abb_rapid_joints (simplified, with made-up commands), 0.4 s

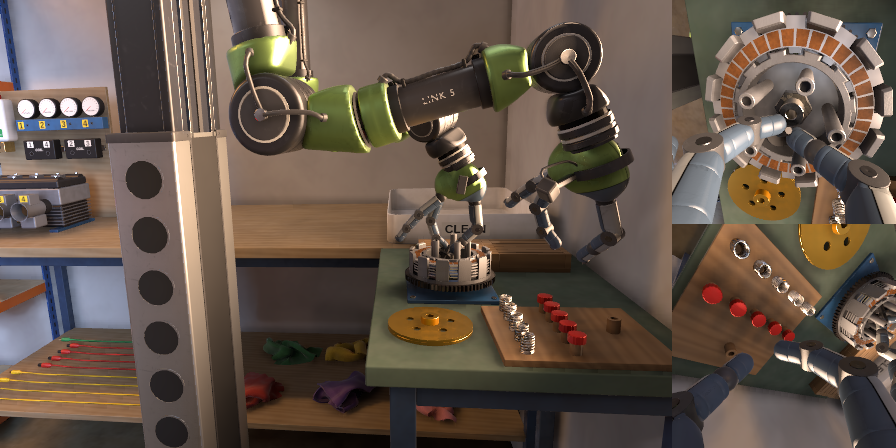R joints 7 3 102 2 -81 -136, 511 -206 1007, -6 49 -87, -70 60 39, 63, tips 0 -34 146, 12 1 142, -12 90 139. L joints -36 -7 103 -16 -69 -145, 387 16 940, -16 -1 -99, 99 -6 -16, 43, tips 0 11 145, 12 -7 144, -12 -91 138. Torso joints 810. Base. Camera 296 -873 1167, -13 97 -20, 99 12 -3
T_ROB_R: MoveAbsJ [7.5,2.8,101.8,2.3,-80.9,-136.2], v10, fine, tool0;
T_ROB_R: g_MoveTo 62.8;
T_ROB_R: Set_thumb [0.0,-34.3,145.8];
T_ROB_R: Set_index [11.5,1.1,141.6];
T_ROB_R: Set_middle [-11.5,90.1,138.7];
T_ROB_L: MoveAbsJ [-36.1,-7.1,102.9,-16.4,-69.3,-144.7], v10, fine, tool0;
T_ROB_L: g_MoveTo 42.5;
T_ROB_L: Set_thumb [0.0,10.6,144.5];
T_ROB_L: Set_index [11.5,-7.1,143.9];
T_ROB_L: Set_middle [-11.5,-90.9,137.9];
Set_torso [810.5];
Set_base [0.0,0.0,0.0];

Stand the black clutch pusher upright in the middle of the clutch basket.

T_ROB_R: g_MoveTo 62.9;
T_ROB_R: Set_thumb [0.0,-34.3,145.7];
T_ROB_R: Set_index [11.5,1.6,142.2];
T_ROB_R: Set_middle [-11.5,89.2,138.8];
T_ROB_L: MoveAbsJ [-36.0,-7.0,104.0,-16.2,-70.5,-145.2], v20, fine, tool0;
T_ROB_L: g_MoveTo 27.5;
T_ROB_L: Set_thumb [0.0,6.8,142.7];
T_ROB_L: Set_index [11.5,-1.3,141.6];
T_ROB_L: Set_middle [-11.5,-90.9,137.8];
Set_base [0.1,0.0,0.0];
